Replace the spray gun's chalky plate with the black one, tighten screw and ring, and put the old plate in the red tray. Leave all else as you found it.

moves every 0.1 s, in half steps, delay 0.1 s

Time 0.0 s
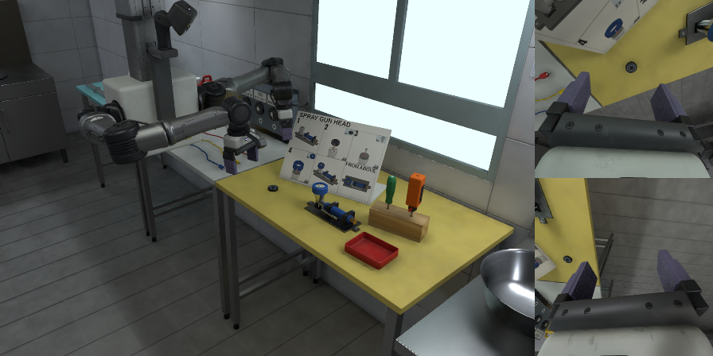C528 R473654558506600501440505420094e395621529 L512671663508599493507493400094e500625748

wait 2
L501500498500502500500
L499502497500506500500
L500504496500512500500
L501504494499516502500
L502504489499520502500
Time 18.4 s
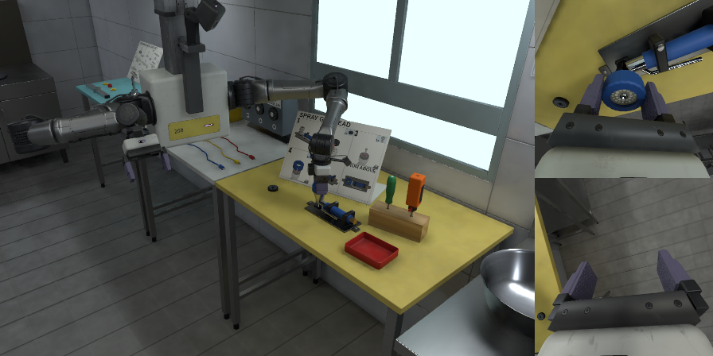C528 R409646528533577445414500449094e314626557 L541703608500600500514500401057e561627681

L500502500500384500500
L500502500500392500511
L500502500500432500500
L500502500500472500500
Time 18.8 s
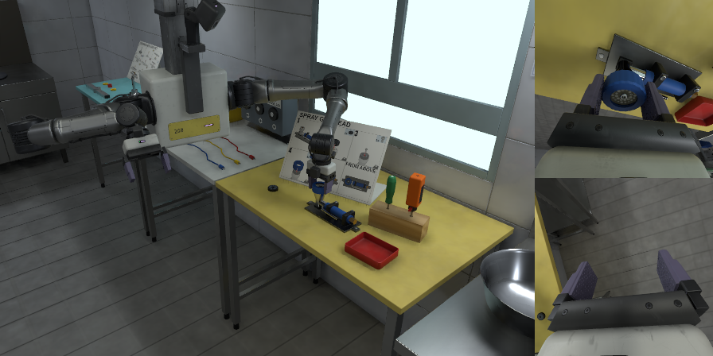C528 R409647528533577445414500449094e314626557 L541703608500600500580500440057e561628682

Le499496497
L500502500
hold
L500500500500508500500
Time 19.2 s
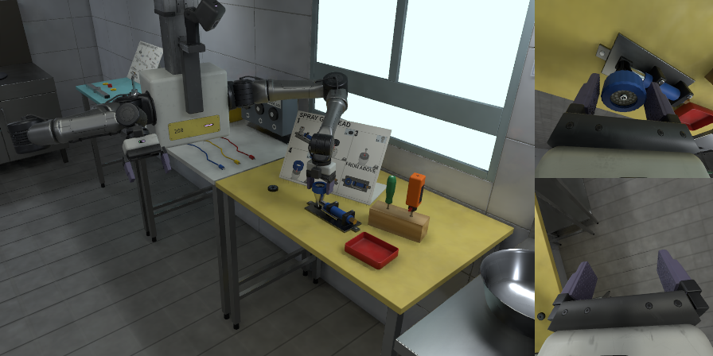C528 R409647528533577445414500449094e314626557 L541704608500600500583500444068e561627681

L500500500500544500500
L500500500500582500500
L500500500500602500500e500498500
L500500500500606500500
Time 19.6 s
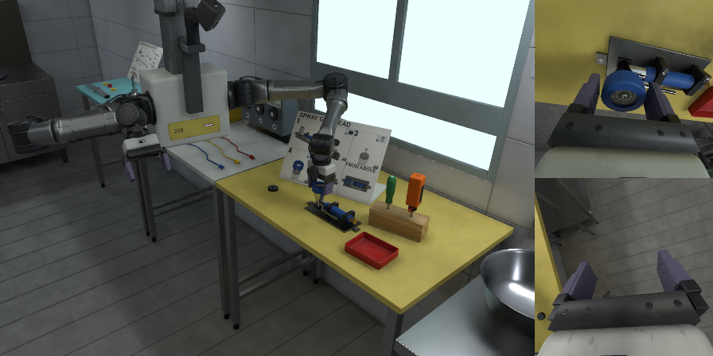C528 R409647528533577445414500449094e314626557 L541703608500600500555500417068e561628681

L500500500500608500500
L500500500500608500500e500498500
L500500500500608500500
L500498500500608500500
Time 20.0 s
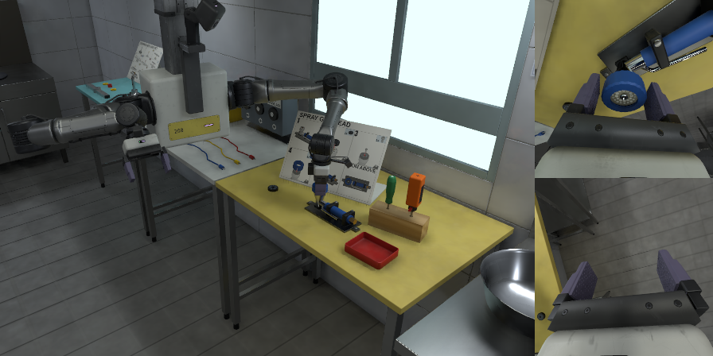C528 R409647528533577445414500449094e314626557 L541704608500600500482500402068e561628681

L500500500500606500500e500498500
L500500500500600500500
L500500500500564500500
L500500500500524500500
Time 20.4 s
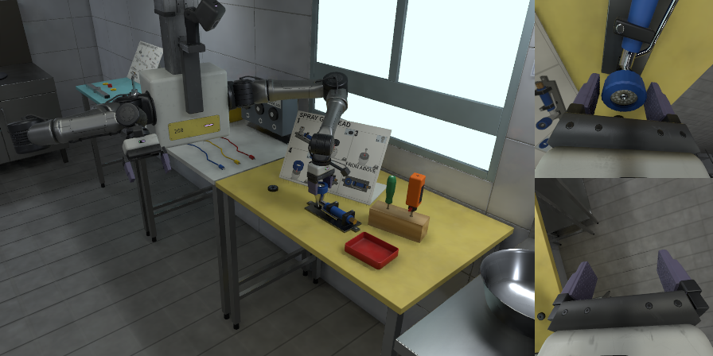C528 R409647528533577445414500449094e314626557 L541703608500600500421500439068e561627681

hold
L500500500500500500478
hold
hold
hold
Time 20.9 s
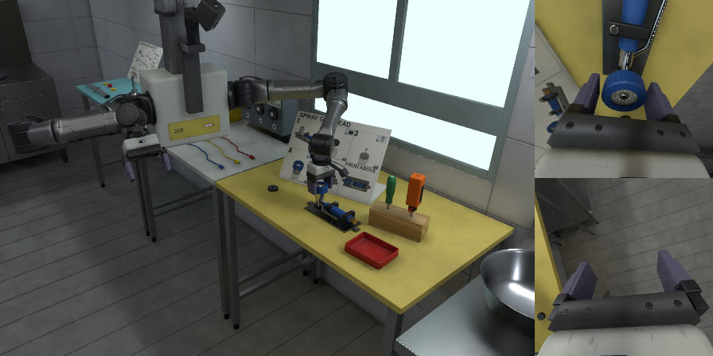C528 R409647528533577445414500449094e314626557 L541703608500600501419500442067e561627681

hold
hold
L500500500500492500500
L500500500500458500500e500498500
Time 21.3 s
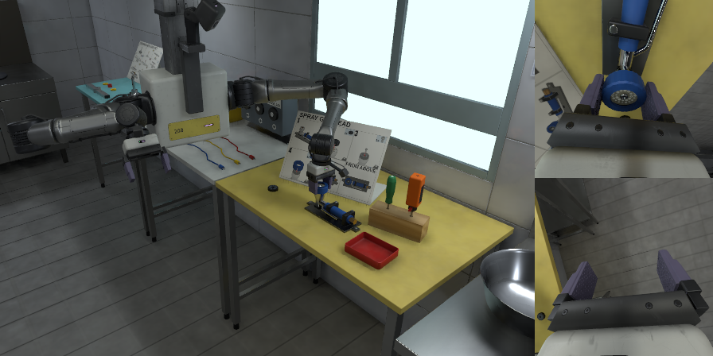C528 R409647528533577445414500449094e314626557 L541703608500600501419500442057e561627681

L500500500500418500500
L500500500500398500500e498494499
L500500500500394500500
L500500500500394500500
